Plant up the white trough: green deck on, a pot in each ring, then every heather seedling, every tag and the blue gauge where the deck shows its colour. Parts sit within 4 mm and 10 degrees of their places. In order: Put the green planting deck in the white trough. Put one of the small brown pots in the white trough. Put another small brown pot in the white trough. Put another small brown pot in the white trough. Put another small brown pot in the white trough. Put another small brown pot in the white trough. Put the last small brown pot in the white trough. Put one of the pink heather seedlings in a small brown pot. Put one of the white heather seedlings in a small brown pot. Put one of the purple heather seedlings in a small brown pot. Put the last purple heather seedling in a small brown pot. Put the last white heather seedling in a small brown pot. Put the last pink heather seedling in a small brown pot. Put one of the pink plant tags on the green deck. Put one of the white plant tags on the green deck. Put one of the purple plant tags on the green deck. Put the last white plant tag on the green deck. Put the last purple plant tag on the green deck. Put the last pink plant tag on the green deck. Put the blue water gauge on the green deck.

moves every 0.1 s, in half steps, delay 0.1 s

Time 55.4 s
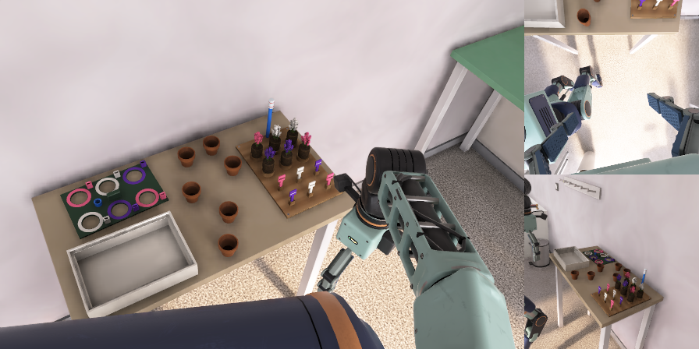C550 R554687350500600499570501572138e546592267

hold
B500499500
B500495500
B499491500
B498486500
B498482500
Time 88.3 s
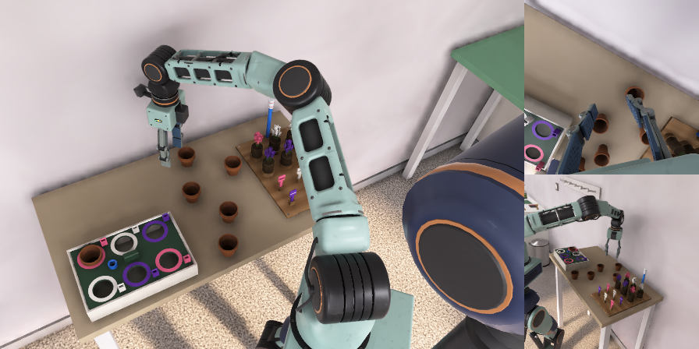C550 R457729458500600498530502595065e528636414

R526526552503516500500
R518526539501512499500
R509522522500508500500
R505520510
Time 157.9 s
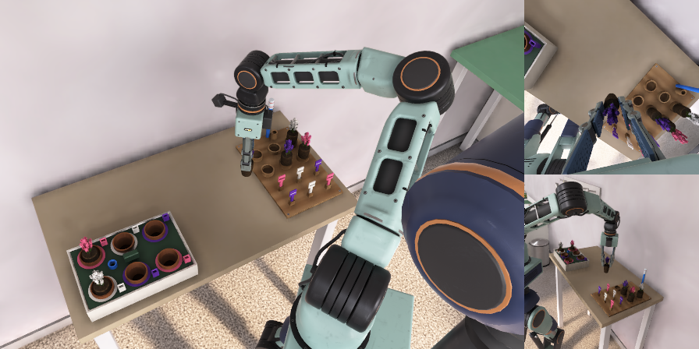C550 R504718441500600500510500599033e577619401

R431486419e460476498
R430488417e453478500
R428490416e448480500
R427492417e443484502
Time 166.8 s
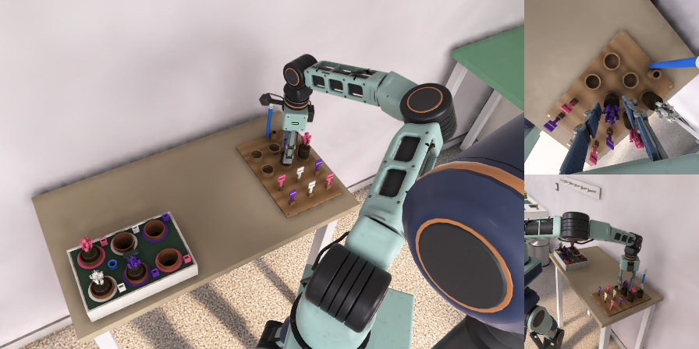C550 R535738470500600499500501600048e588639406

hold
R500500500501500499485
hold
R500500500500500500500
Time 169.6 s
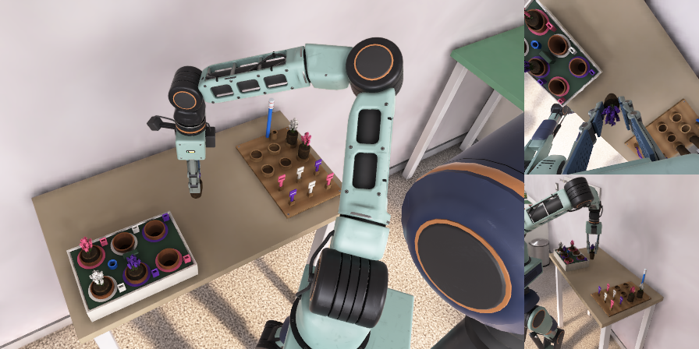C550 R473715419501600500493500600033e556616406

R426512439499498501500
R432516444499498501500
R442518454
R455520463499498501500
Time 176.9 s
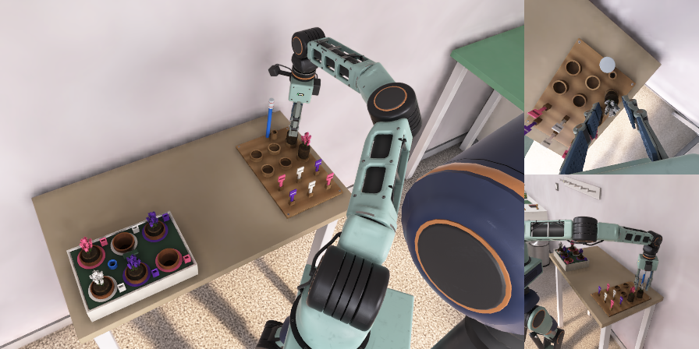C550 R541733492500600499510501599048e575646414

R500520500
R500512500
R500508500
hold
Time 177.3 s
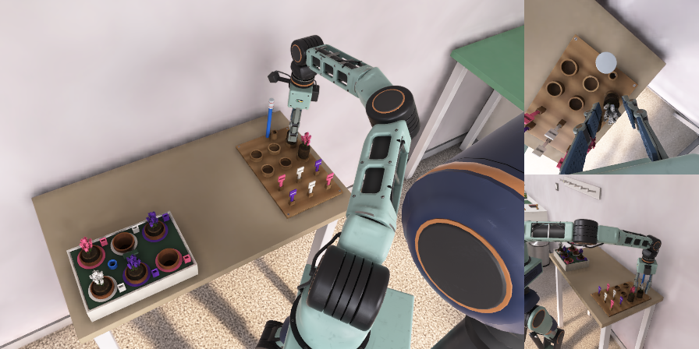C550 R541738492500600500510500599048e575649414

hold
R499500501500500500485
hold
R499500499
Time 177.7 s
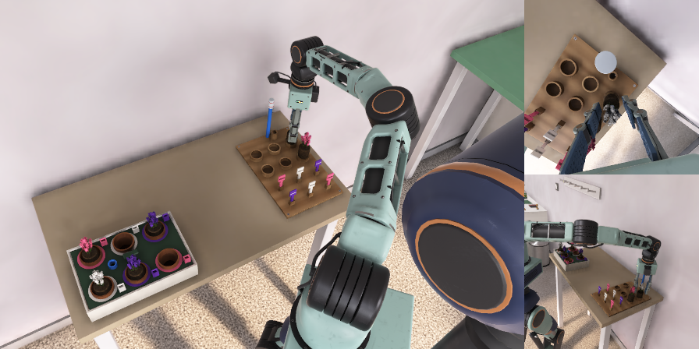C550 R541739492500600500510500599046e575649414

hold
hold
hold
R500490500
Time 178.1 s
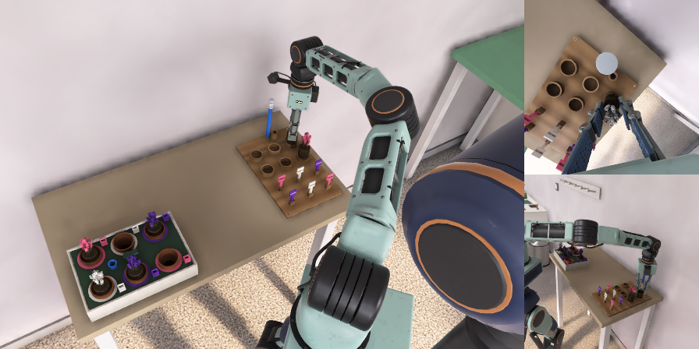C550 R540739492500600500510500599033e575649414

R500478500
R499460499
R494446495
R478434479500498500500
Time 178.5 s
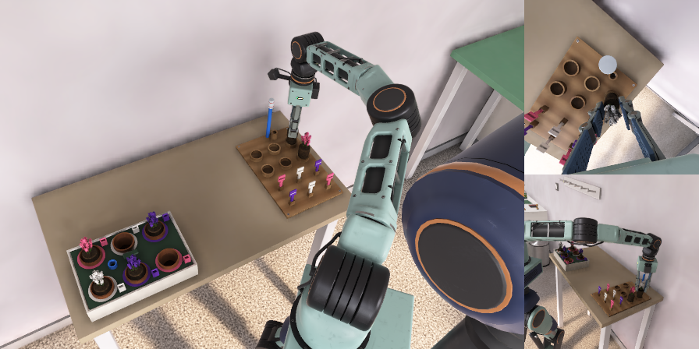C550 R540734492499600500510500599033e575646414

R461428463500494500500
R446430446499490499500
R437438438499488499500
R432450436499488501500
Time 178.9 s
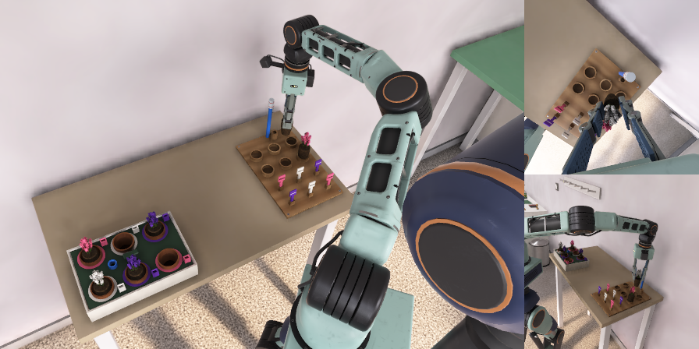C550 R532719484500600500506500600033e576635410

R430456434499488501500
R426460433499488501500
R424462431497488500500
R424466429497488500500
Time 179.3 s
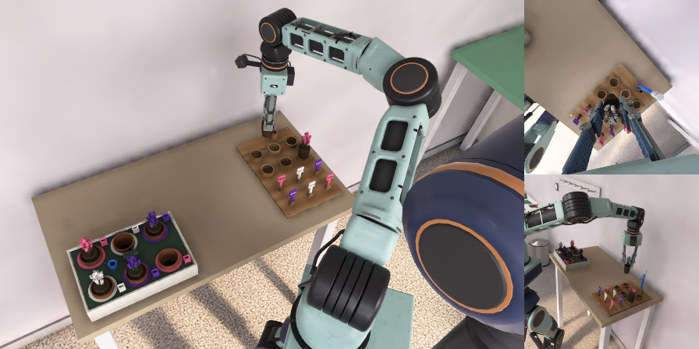C550 R517709470500600500497500600033e575625406

R424470429499488501500
R423472427499488501500
R423474427499486501500
R423478427499486501500
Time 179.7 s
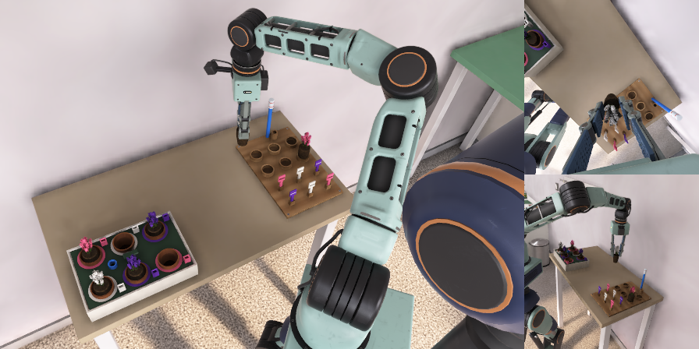C550 R500702454500600500488500599033e570618403

R423482427497488500500
R421484426499486499500
R421486426500486500500
R423488427499488501500
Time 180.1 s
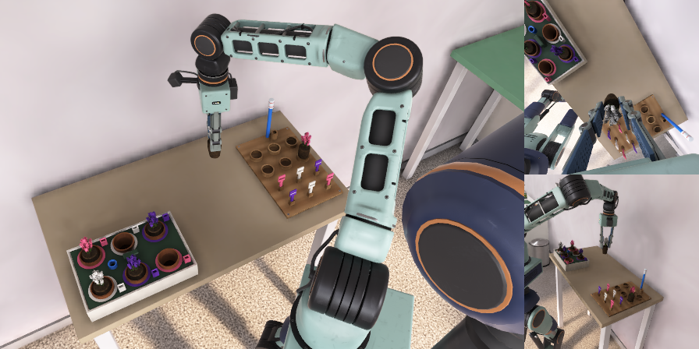C550 R481697436501600500476500597033e559612402

R421492426499488501500
R421498426500486500500
R423500427500486500500
R423504427499486501500
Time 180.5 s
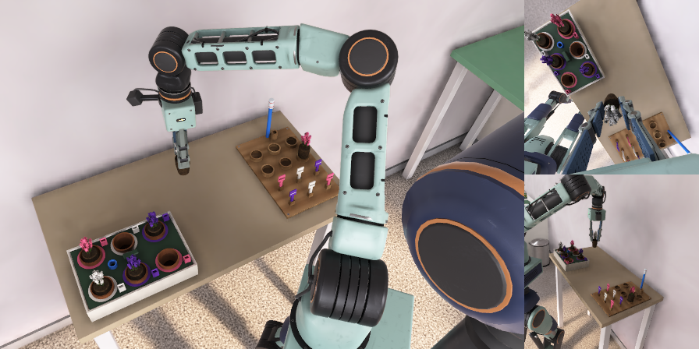C550 R464696420501600500466500594033e546611402

R423512427499488501500
R424520429499488501500
R424528429499488501500
R430542434500488500500
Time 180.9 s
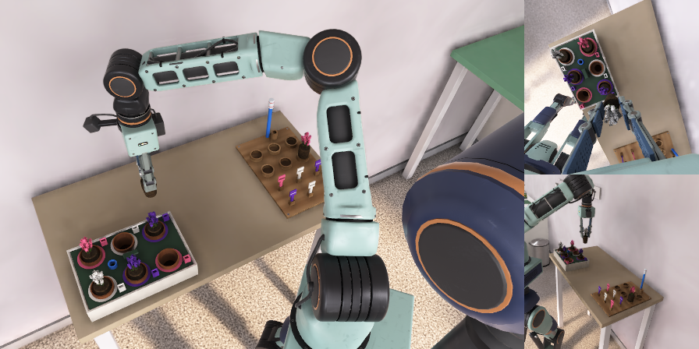C550 R449698406501600500458501591033e534612402

R439554442500488500500
R455564457499492501500
R471568473500496503500
R487562485
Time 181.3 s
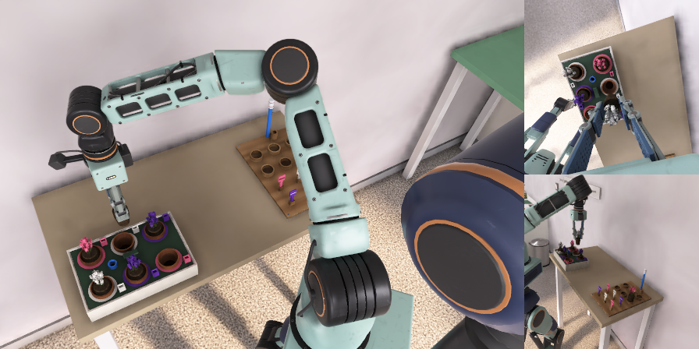C550 R435710393501600499451501587033e519618403

R496550493
R500536500
R501524501
hold
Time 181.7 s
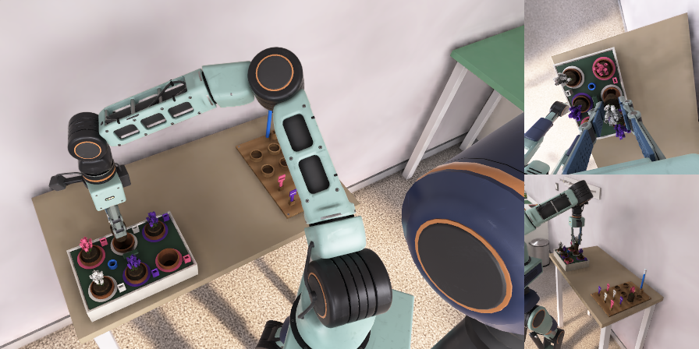C550 R433721391501600500451500587033e515623404

R500502500
hold
hold
hold
R501508501500498500500
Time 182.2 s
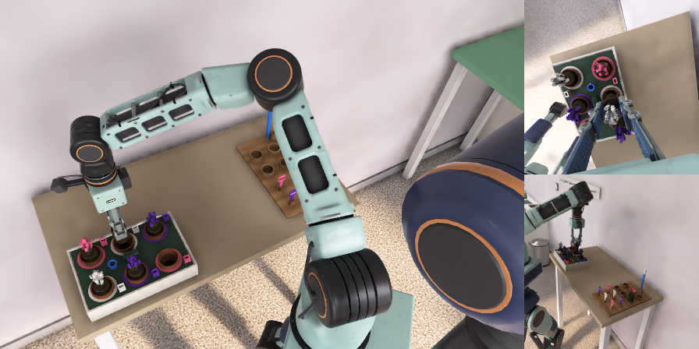C550 R433723391500600500451500587033e515624404

R503516500501498501500
R503522500
R500526500
R500532500
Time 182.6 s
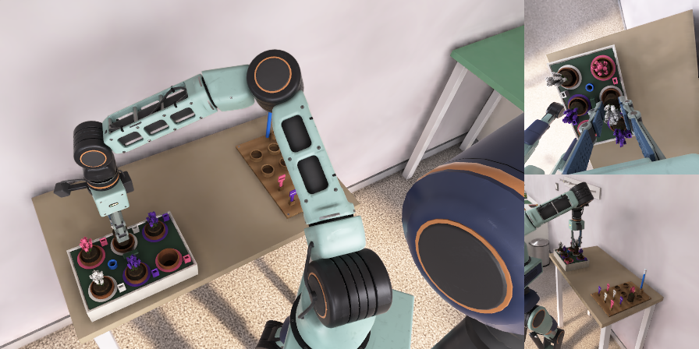C550 R434726391500600500450499587033e515625405

R500536500
R500530500
R500522500
R500516500
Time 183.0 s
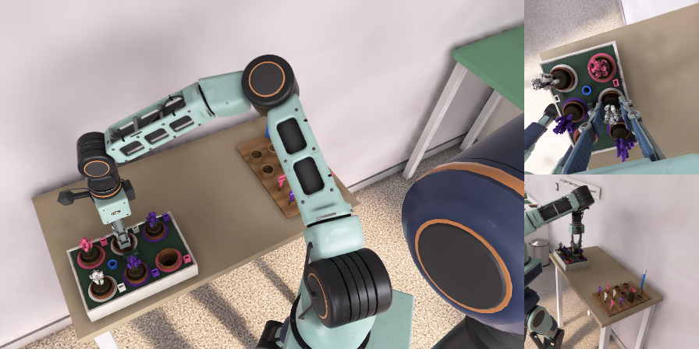C550 R434733391500600500450500587033e513628406

R500510500500500500508
R500504500
hold
R500500500
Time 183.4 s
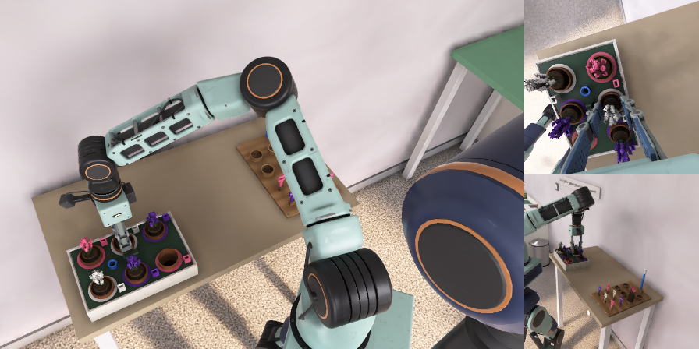C550 R434735391500600500450500586041e512629406

hold
hold
R500490500
R500476500
R500454500
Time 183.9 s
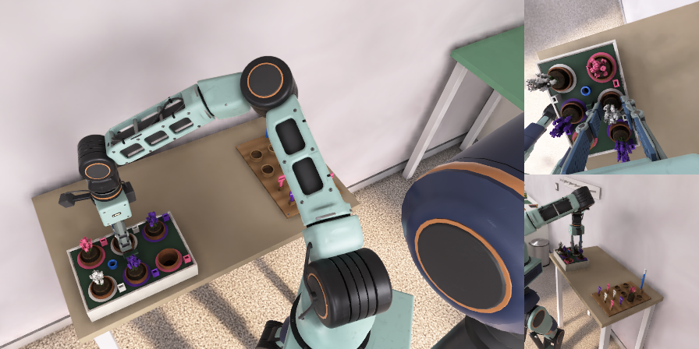C550 R434734391500600500450500587041e512629406

R501434501
R507422504
R516416512500500500506
R536422529
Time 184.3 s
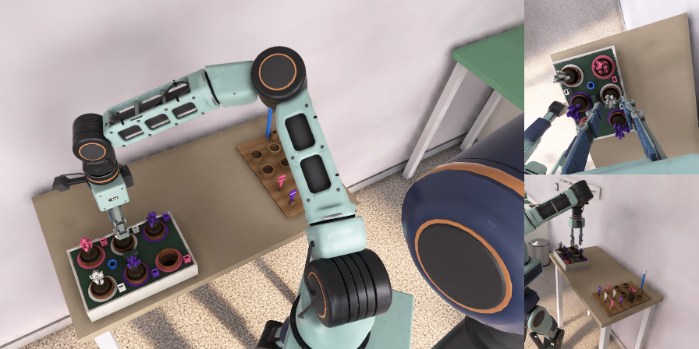C550 R435719392499600501450499587041e516622404

R558434544
R574448556
R580462561
R584474565
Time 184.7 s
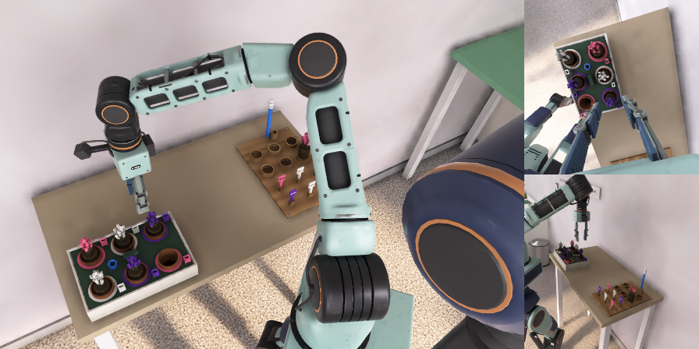C550 R448705402499600501450499586047e531614404

R587480565
R588486567e582500500
R587490568
R585496567
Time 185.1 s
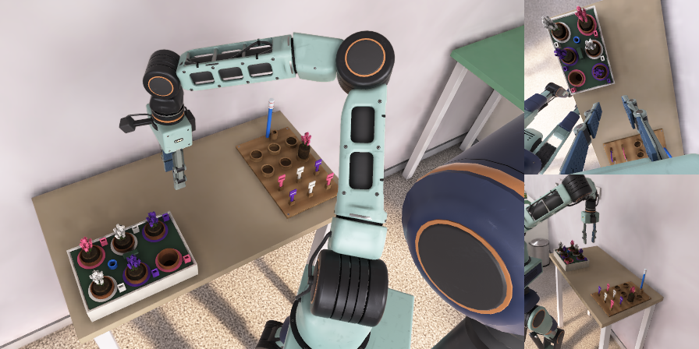C550 R469701418499600500450499586047e554612403

R587498565
R587502565
R585504567
R585506567500500497500
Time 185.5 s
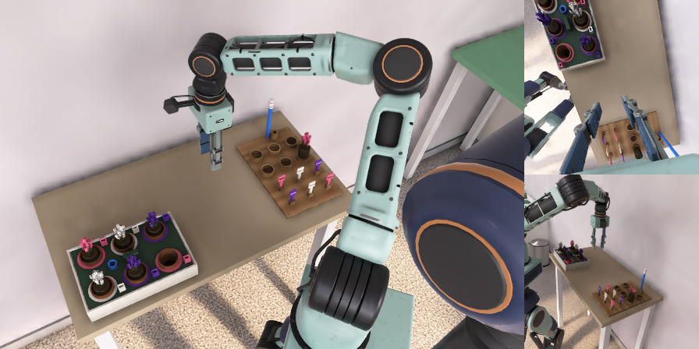C550 R486701431499600500450499586047e566613402

R588506567
R588508567
R587512565
R587514565e544528497
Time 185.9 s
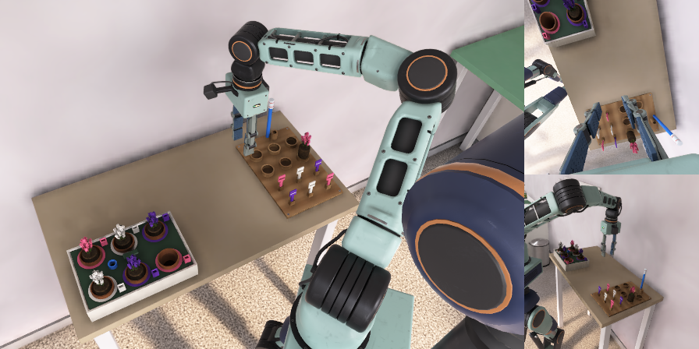C550 R505703445499600499450500586047e577617400

R588514567
R587516565
R584518565
R584522565
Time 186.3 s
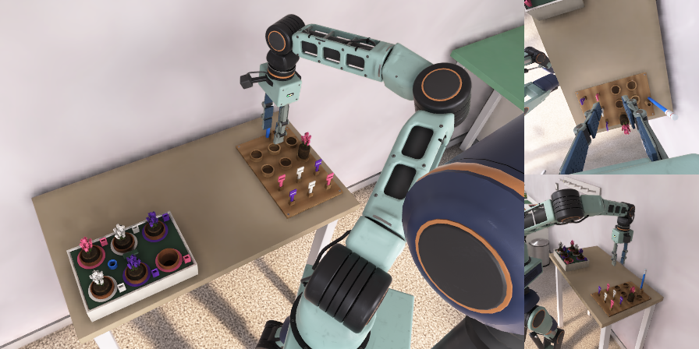C550 R524706460499600499450500586047e586623400

R581524563
R574526556
R564526546
R551528537
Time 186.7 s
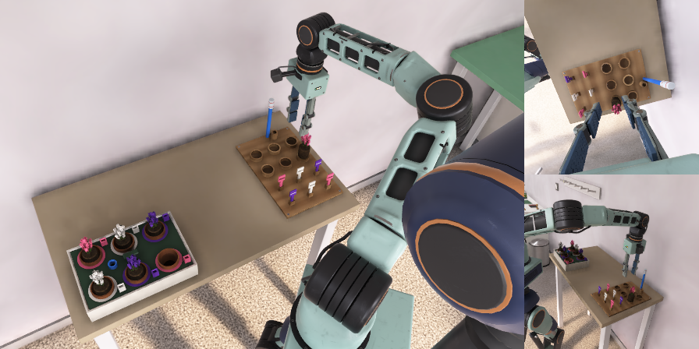C550 R543712474499600499450500586047e591631401

R536526529
R520524516
R509518508
R501510501
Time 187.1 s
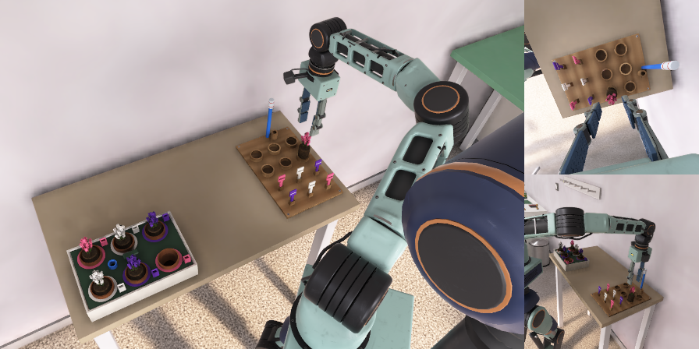C550 R548717478499600499450500586047e591635402

hold
R500500500
hold
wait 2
R500508500
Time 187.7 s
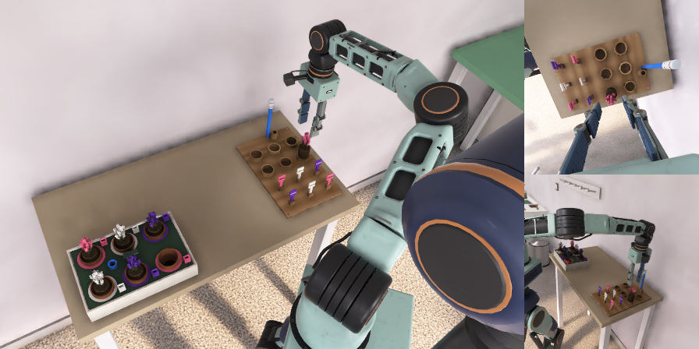C550 R549718478499600500450500586047e592635403

R501518501499502499500
R501534501
R501548501
R501556499e497512506
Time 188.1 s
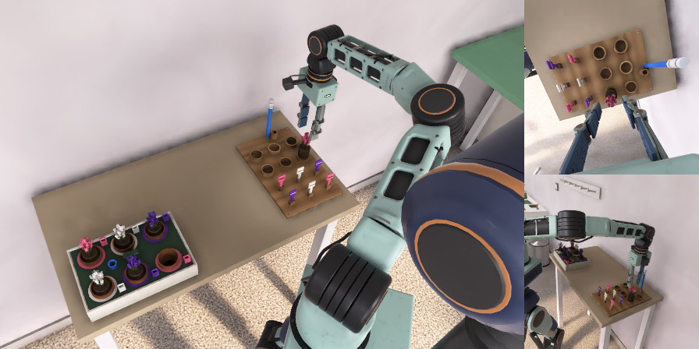C550 R549723478500600499451501587047e591637404

R500556500e495508506
R500546500e497512506
R500536500e500516506
R500526500e500510503
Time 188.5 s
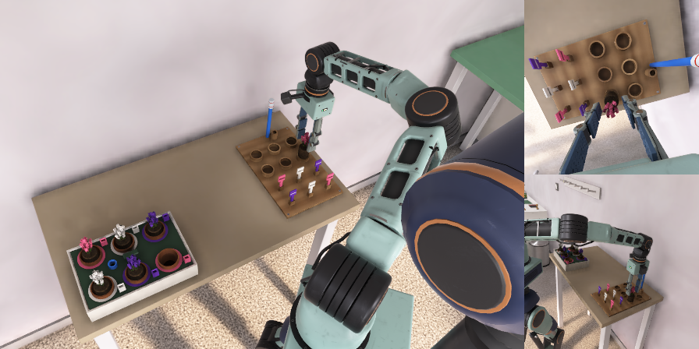C550 R549734478500600499451501587047e590640405

R500518500
R501512501
R501508501
R500504500
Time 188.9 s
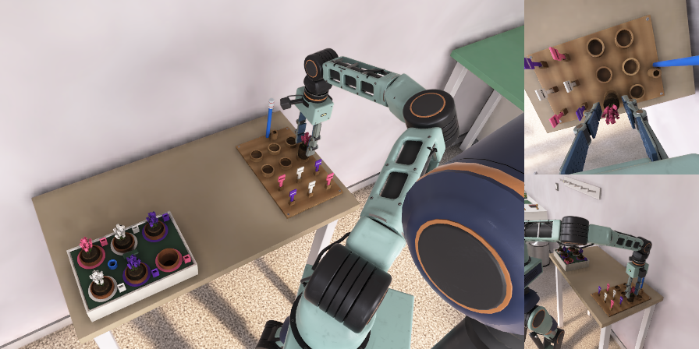C550 R549738478500600499451501587047e590642406

hold
hold
R501500501500500500486
hold
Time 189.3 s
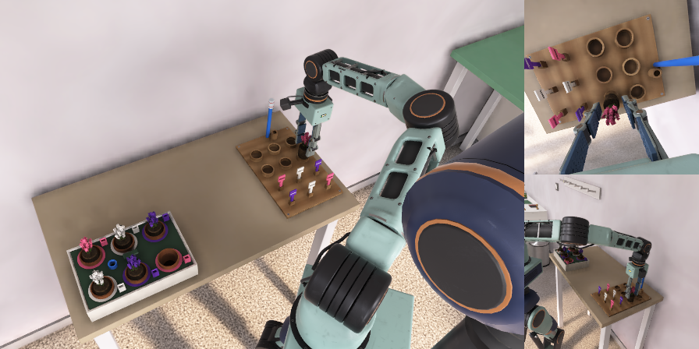C550 R549738478500600499451501587045e590643406

hold
hold
R499500499500500500497
hold
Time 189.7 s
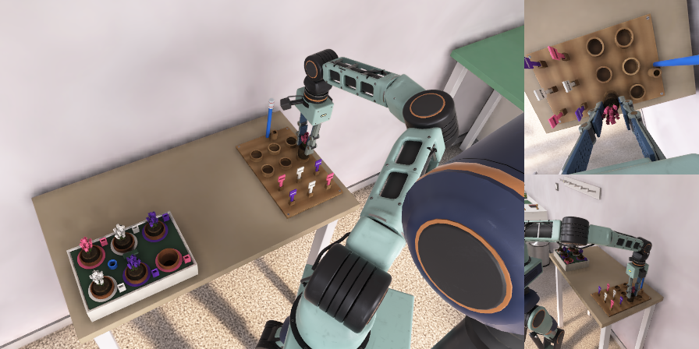C550 R549739478500600499451501587033e590643406

R500500500500500500490
hold
R500500500500500500505
R500498500
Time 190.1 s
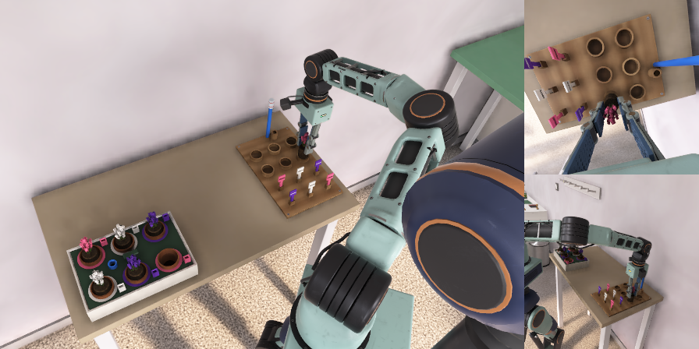C550 R549739478500600499451501587028e590643406

R500490500
R500478500500500500495
R498464496
R494452492
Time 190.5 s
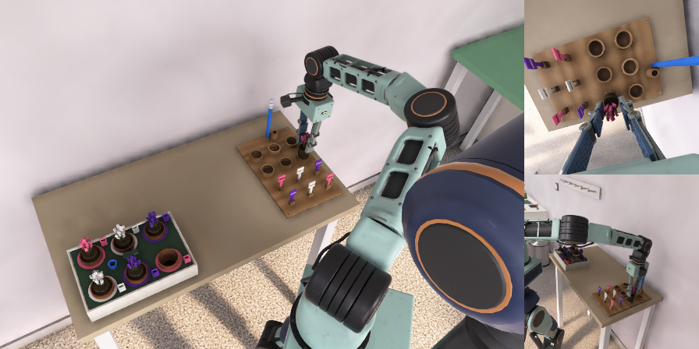C550 R549735478500600499450501587031e590641406

R477446475
R458446455
R444454437
R434462427
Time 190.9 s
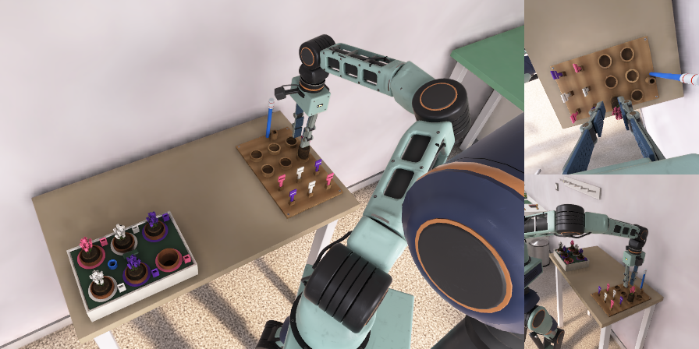C550 R542724471500600500450500587031e591633402

R430472423
R428478421499500501500
R427482420
R427484420
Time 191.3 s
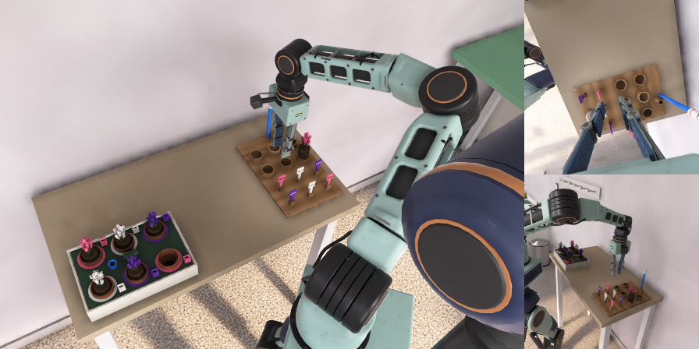C550 R525717451500600500451500587031e588621397

R428488421
R425490419
R427492420
R424492417
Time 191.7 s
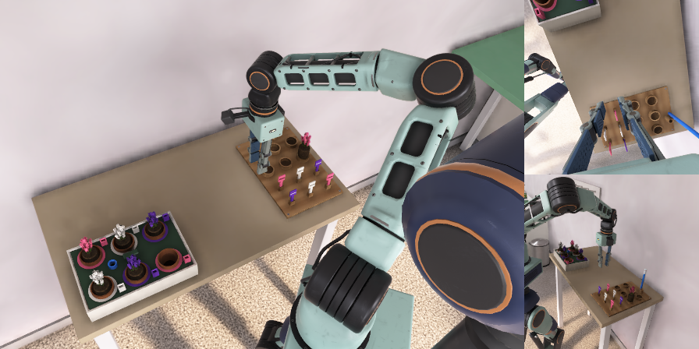C550 R511715436500600500451500587031e584616396

R428496419
R428498419
R427498420
R428500421e445490512
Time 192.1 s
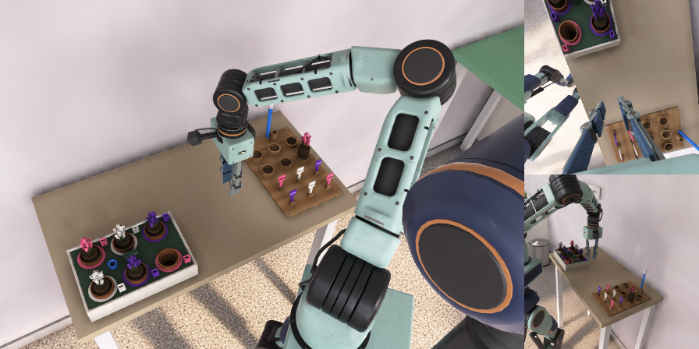C550 R495714418501600500451500587031e573610397

R425504419e441494513
R427506420
R430508420
R430510420
